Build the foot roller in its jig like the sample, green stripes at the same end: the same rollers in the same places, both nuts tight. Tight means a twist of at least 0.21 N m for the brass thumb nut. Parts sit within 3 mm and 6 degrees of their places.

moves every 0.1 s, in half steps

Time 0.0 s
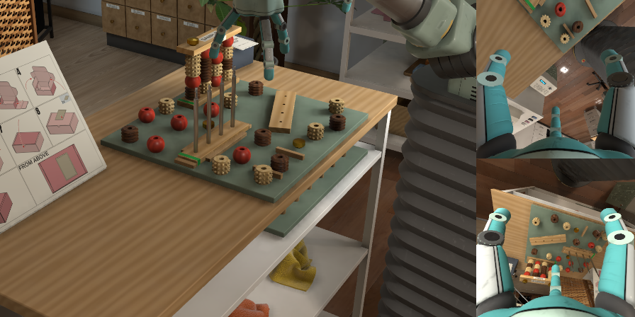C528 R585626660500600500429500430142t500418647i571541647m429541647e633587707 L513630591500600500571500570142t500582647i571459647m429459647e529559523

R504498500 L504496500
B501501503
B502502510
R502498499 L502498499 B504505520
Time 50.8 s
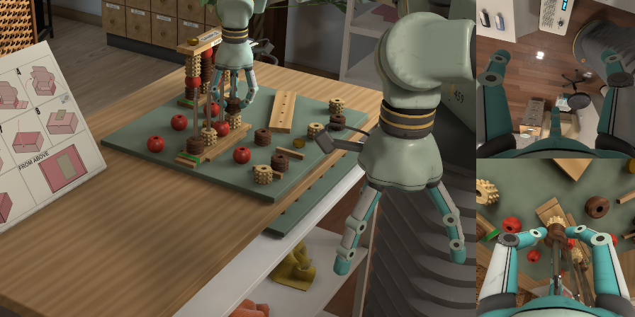C528 R504682658500600500496500400033t500476646i522512646m479513646e570613681 L548630441500600500482500598142t500582647i571459647m429459647e613558416

R502492499t500499500i501500500m499500500
R502486499t500498500i502501500m498501500
R502468499t500497499i502501499m497501499
R503442501t500496500i503502500m497502500
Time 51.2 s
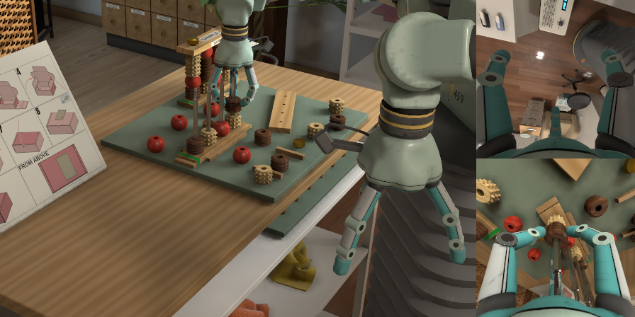C528 R504680658500600500496500400039t500473646i525514646m476514646e570613681 L547630441500600500482500598142t500582647i571459647m429459647e613558416

R506406499t500489500i510506500m491505500
R514376497i508505501
R538366495500502500500m493504500
R565376492500506500500t500497500
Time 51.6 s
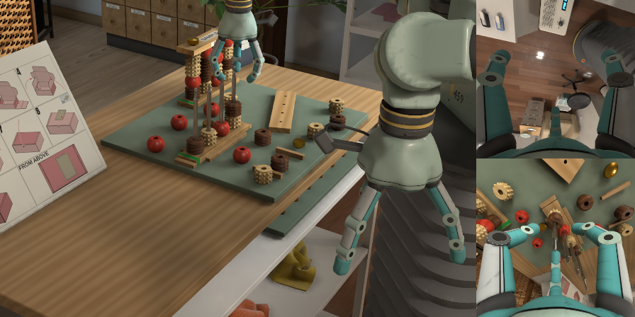C528 R506663658500600500496500400059t500463646i533519647m468519646e572610682 L547630441500600500482500598142t500582647i571459647m429459647e613558416

R599416488500508500500
R624462485500510500500
R638512485500512500500
R640546484499512498500e615508525 Le494502501
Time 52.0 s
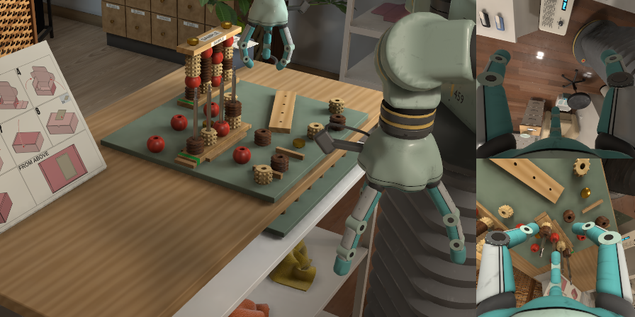C528 R524657656499600500490500400060t500462646i533519647m467519646e585608686 L548630441500600500482500598142t500582647i571459647m429459647e613558416

R634572482499512498500e613510520
R625588482499510498500e605512513
R614602483499510498500e597512507 Le496502500
R605610486497508499500e585512500
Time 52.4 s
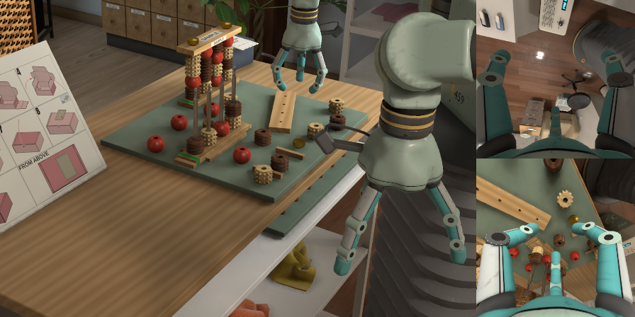C528 R543671654500600501484501401060t500462646i533519647m467519646e602609689 L548630440500600500482500598142t500582647i571459647m429459647e613559416

R583610488498508501500e564508499
R564606490e539506498
R539584494e514508497
R521562496
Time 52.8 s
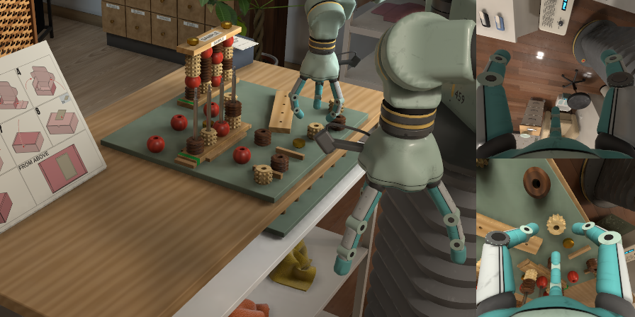C528 R553687653500600500482500402061t500462646i533519647m467519646e611611689 L548630440500600500482500598142t500582647i571459647m429459647e612559416

R508534498
hold
hold
R503498501500500500500
hold
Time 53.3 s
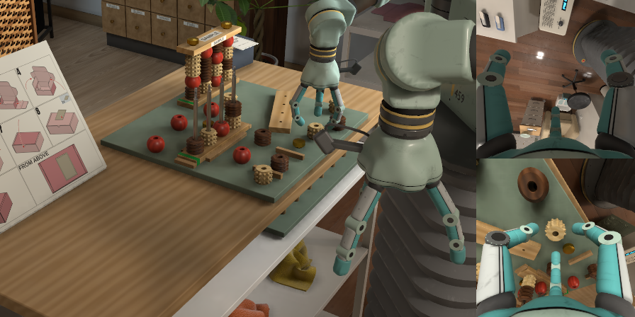C528 R553690653500600500482500402061t500462646i533519647m467519646e610611689 L547630440500600500482500598142t500582647i571459647m429459647e612559416

R502498499
R502502499t500503501i496498500m503498501
R502520499t500511501i489494500m509494501
R503538501502500499500t500512500m510494500
R503538501t500506500i497498500m505497500
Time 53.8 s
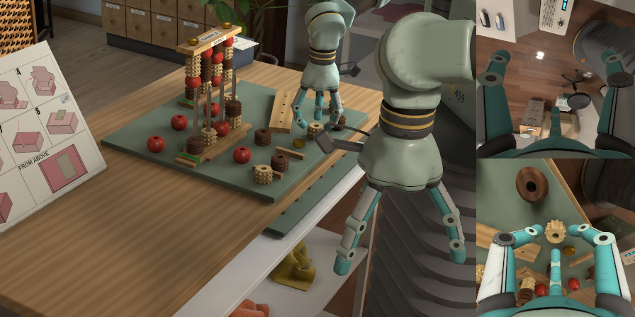C528 R553693653500600500482500402043t500471647i525514647m474515647e609611689 L548630440500600500482500598142t500582647i571459647m429459647e612559416

R503526501t500507498i491495497m509495497
R502512499t500515494i482489491m518489491
Rt500520491i475486487m524486487
Rt500518492i478487488m522488489
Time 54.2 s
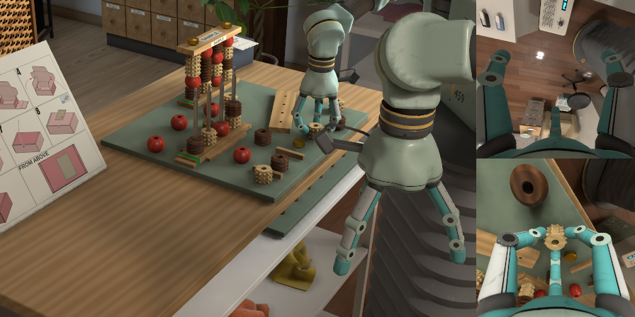C528 R553696653500600501481501402033t500475646i520512645m478512645e607611689 L548630440500600500482500598142t500582647i571459647m429459647e612559416

Rt500517493i479488489
R502496499m521489490
R502490499
R500470500
R493446499t500516493i481488490m520489490
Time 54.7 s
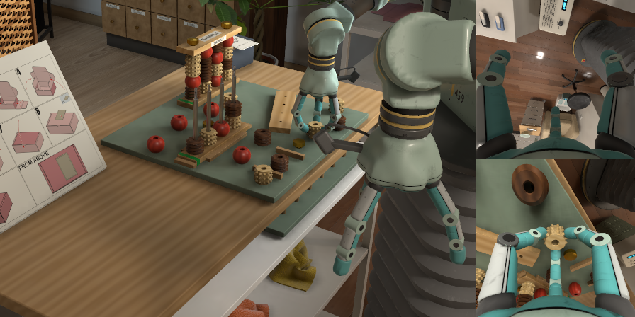C528 R553694653500600501481501402033t500476646i520512645m478512645e608611689 L547630441500600500482500598142t500582647i571459647m429459647e612559416

R471416496500496500500
R447396493500492500500t500515494
R420388491500488500500
R403390488500486500500m519490491
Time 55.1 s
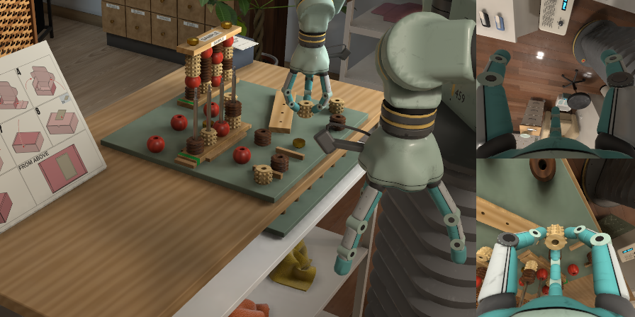C528 R544679652500600501485501401033t500475646i521512645m478512645e605610689 L548630440500600500482500598142t500582647i571459647m429459647e612559416

R391396487499484498500
R384402487498484501500i482489491
R378408485498482501500
R374414485498482501500
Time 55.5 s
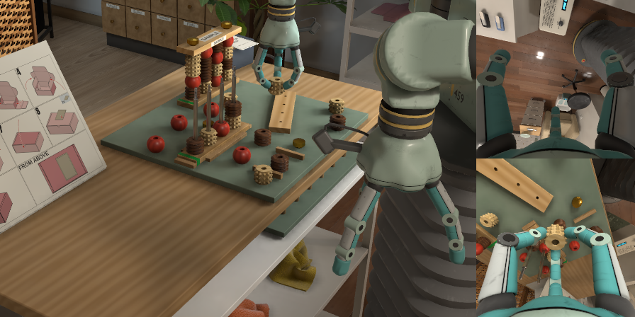C528 R526665650500600500494500400033t500475646i521512645m478512645e589609687 L547630441500600500482500598142t500582647i571459647m429459647e612559416

R371422484500482500500
R369430485500482500500
R377446486500482500500e383478449
R388464487501484502500e403476453
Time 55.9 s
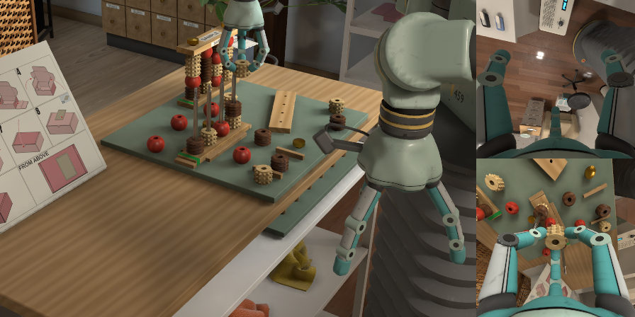C528 R506655648501600499504499400033t500476646i521512645m478512645e570607681 L547630440500600500482500598142t500582647i571459647m429459647e613559416

R420486491
R451502496501494502500t500514494i483489491m518490491
R479508497
R493506499
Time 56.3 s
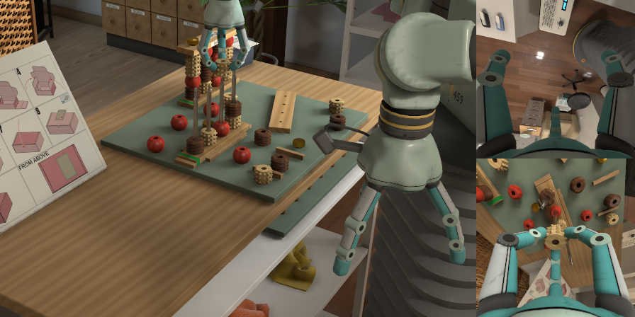C528 R497655647501600500508500400033t500475646i521512645m478512645e561604676 L547630440500600500482500598142t500582647i571459647m429459647e613559416

hold
hold
hold
R502512499501498502500
R504526498
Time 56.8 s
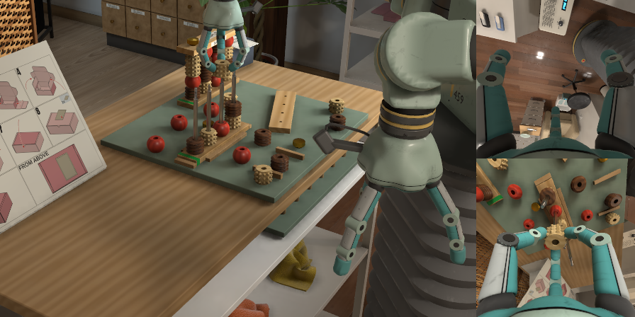C528 R497656647500600500508500400033t500475646i521512645m478512645e561605676 L547630440500600500482500598142t500582647i571459647m429459647e613559416

R504548498
R504564498
R502586499
R502602499
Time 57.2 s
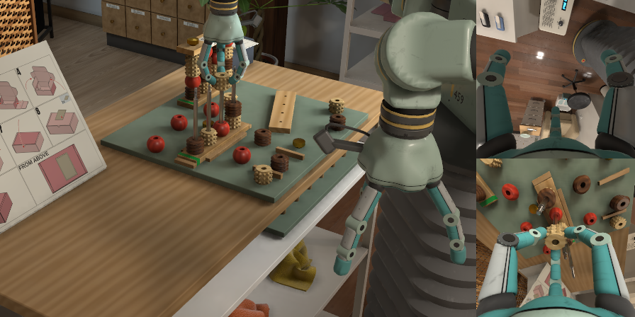C528 R497665647500600500509500400033t500475646i521512645m479512645e561608676 L548630441500600500482500598142t500582647i571459647m429459647e613559416

R502606499
R502598499
R502576499
R502552499
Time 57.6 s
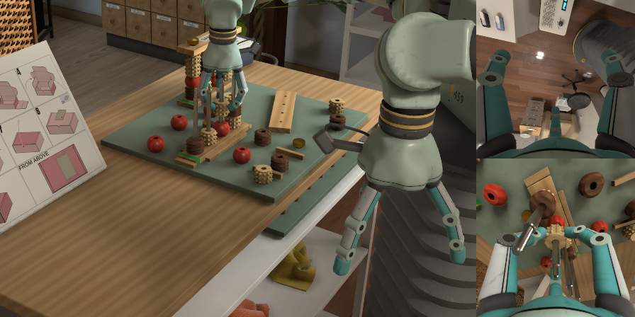C528 R497679647500600500509500400033t500475646i521512645m479512645e561613676 L547630441500600500482500598142t500582647i571459647m429459647e613559416

R502530499
hold
hold
hold
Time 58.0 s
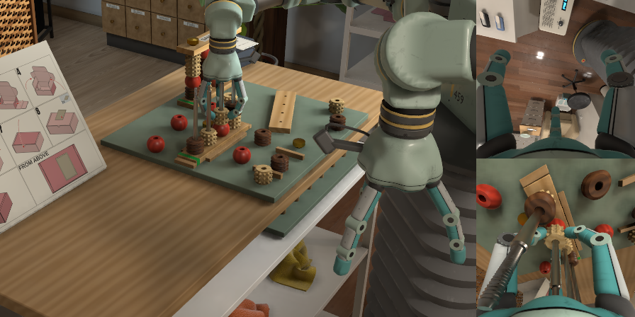C528 R497685646500600500509500400033t500475646i521512645m479512645e561615676 L548630440500600500482500598142t500582647i571459647m429459647e613559416

hold
R503496501t500508497i490495496m509495496
Rt500499500i499500500m501500500
R504492500t500498500i501501500m499501500
R504488500t500497500i502501500m498501500
R504468498t500497500i503501500m497502500
R502444499t500493500i508504500m493504500
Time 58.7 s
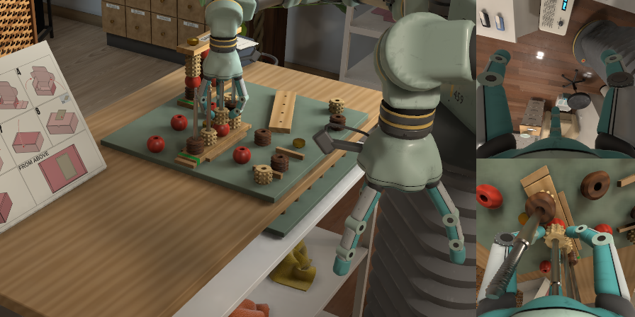C528 R497684647500600500509500400039t500472646i523513646m476514646e561614676 L547630440500600500482500598142t500582647i571459647m429459647e613559416

R504410498t500491500i509505500m492505500
R506382499t500492501m493504501
R514362497i504503501
R527358496500496500500
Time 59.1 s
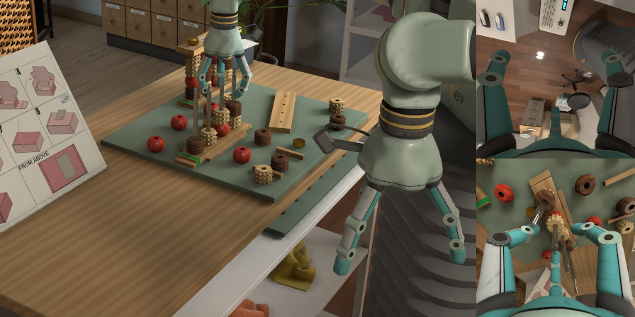C528 R497671647499600500509500400058t500463647i532518646m468518646e562609677 L547630441500600500482500598142t500582647i571459647m429459647e613559416

R549376491499492498500t500499500
R571406489499490498500
R588466488499488498500
R595526488500486500500
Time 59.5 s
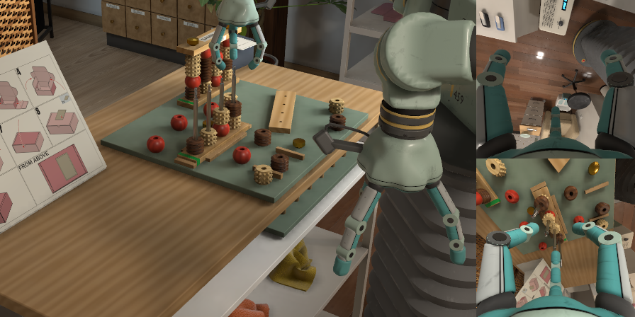C528 R506652645500600500513500401060t500462647i533519647m467519647e567605679 L547630440500600500482500598142t500582647i571459647m429459647e613559416

R589580489502486499500
R573612490502488499500
R555630493499492498500
R539636494
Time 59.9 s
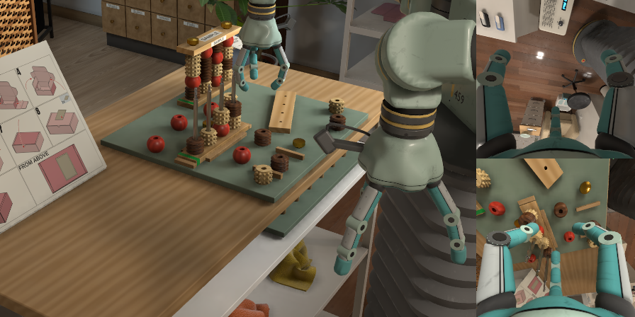C528 R518667644500600501520501402060t500461647i533519647m467519647e576609683 L548630441500600500482500598142t500582647i571459647m429459647e613559416

R527630496498496501500
R519614497
R513586498
R508560498500500500500
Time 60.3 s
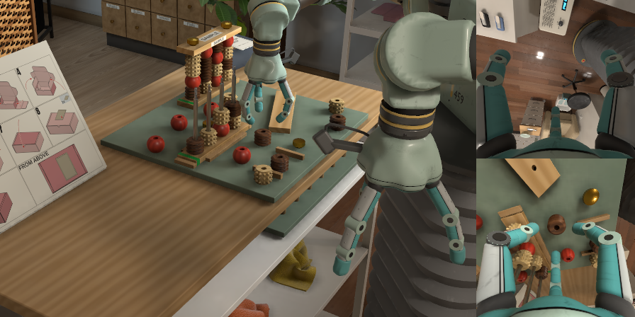C528 R521686644500600500521500402060t500461647i533519647m467519647e577612684 L547630440500600500482500598142t500582647i571459647m429459647e613559416

R504534498
hold
R502504499
hold
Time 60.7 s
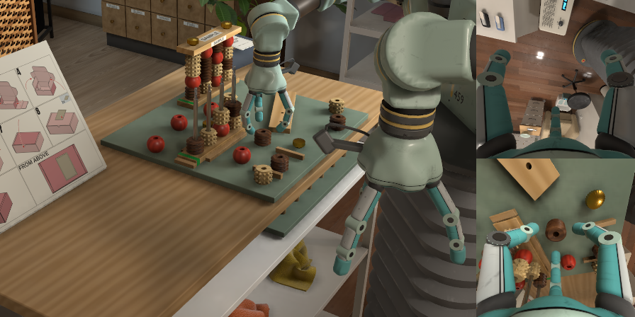C528 R521690643500600500521500402060t500461647i533519647m467519647e577613683 L547630441500600500482500598142t500582647i571459647m429459647e613559416

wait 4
R501498502
hold
hold
hold
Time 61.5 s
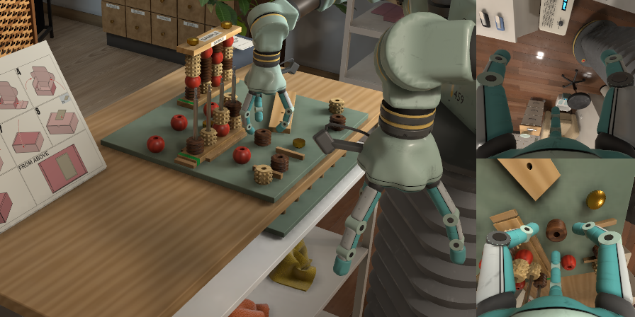C528 R521690644500600500521500402060t500461647i533519647m467519647e577613683 L547630440500600500482500598142t500582647i571459647m429459647e613559416

R504516498t500505500i496498500m504498500
R504534498t500512500i489494500m511494500
R503536496t500512500i489494500e487504497
R502526499t500503499i496497499m504498499e489502496
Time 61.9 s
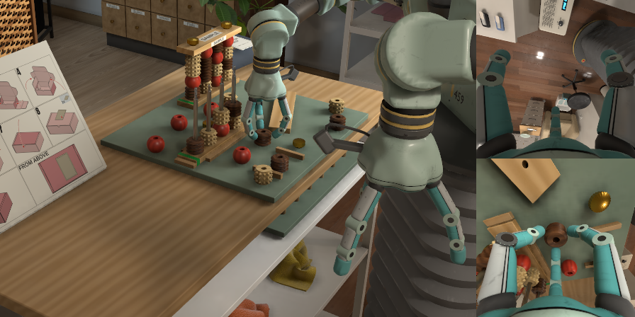C528 R521695643500600500521500402039t500473647i524514647m476514647e576614683 L547630440500600500482500598142t500582647i571459647m429459647e613559416

Rt500511496i487492494m513492494e492498497
Rt500503499i496498499m503498499
Rt500511497i487493495m512493495
Rt500518493i478487489m522487489
